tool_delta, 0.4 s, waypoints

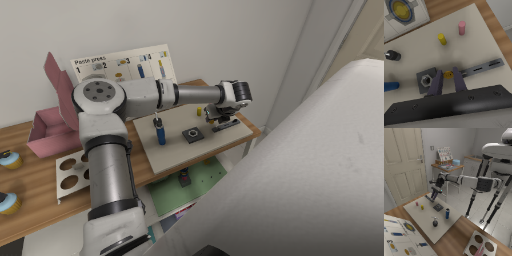R 81 467 557, -25 83 50, 93 7 35, 24. Camera 1411, 0 68 73, 100 0 0

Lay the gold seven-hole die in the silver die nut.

R495437512490446511494
